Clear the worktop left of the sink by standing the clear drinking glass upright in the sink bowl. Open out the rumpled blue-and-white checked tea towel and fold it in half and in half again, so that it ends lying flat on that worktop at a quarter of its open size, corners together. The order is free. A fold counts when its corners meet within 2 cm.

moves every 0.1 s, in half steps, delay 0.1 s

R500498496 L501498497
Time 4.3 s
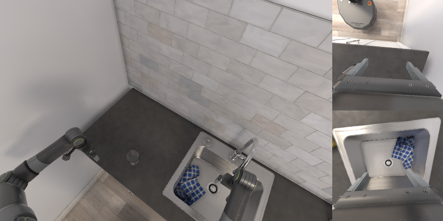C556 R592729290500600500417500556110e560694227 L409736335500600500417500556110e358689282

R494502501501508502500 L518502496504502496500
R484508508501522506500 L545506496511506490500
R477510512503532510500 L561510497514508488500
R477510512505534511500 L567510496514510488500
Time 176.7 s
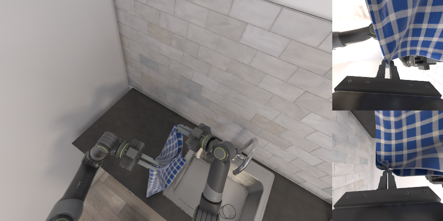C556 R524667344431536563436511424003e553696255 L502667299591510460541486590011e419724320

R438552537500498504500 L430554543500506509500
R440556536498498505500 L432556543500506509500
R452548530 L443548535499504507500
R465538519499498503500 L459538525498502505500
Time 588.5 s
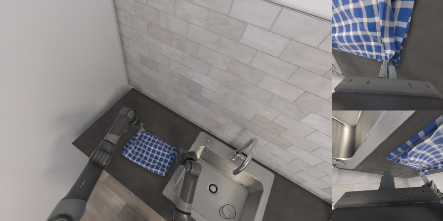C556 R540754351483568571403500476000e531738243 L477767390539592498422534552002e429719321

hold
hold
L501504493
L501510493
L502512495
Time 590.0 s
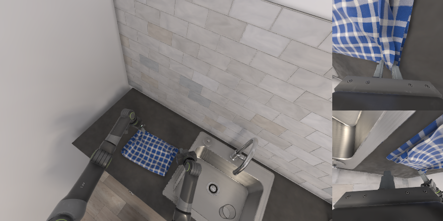C556 R540754351483568571403500476000e531738243 L476769390535594501421529553028e430721320

L487494504506500508500
L487492502
L489482501
L493470499
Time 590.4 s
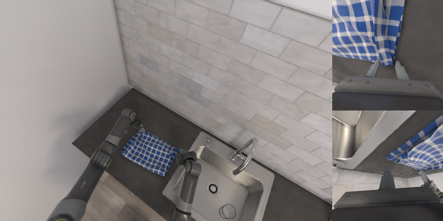C556 R540753351483568571403500476000e531738243 L473769392529596505419521554045e430721320

L497458495
L498454492500500500503
L498468492
hold
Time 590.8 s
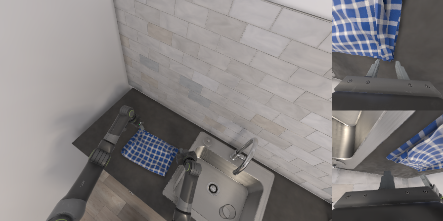C556 R540753351483568571403500476000e531738243 L472761392529596506419521555045e429719321

hold
L500498496500500500503
hold
hold
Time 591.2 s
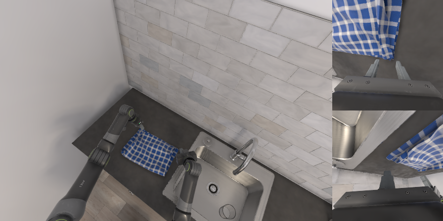C556 R540754351483568571403500476000e531738243 L472760392529596505419521554048e428719321

R484500503500490500510 L493508499505500515487
R470502511500482500518 L486520503508500530476
R466504512500480500500 L485524505509500536500
R466504512500478500527 L485524505510502533475
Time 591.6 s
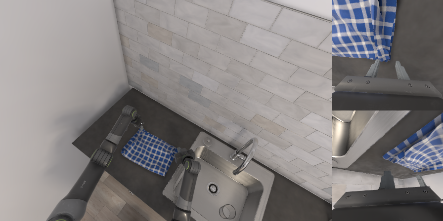C556 R535754353477568569405500468003e531736245 L470763393515599509417507555038e432719321

R463504511500478500500 L487520502507502523500
R463502511500480500508 L490516498504500513500
R466504512500482500500 L496514497504500507500
R470508511500486500500 L503512496
